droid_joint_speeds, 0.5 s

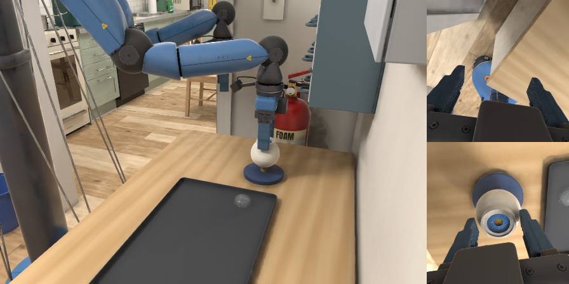R joints -2 28 67 0 -95 23, 602 -200 108, 0 0 -100, -36 -93 0, 62. L joints -11 16 96 0 -113 11, 516 129 169, 0 0 -100, 0 -100 0, 94. Torso joints 758. Base. Camera 421 -995 473, 5 91 -42, 100 -6 0

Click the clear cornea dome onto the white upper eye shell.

[0.02, -0.02, 0.16, 0.00, -0.15, -0.02, 0.34, 0.00, 0.00, 0.00, 0.00, 0.00, 0.00, 0.00, 0.000, 0.000, 0.000, 0.000]
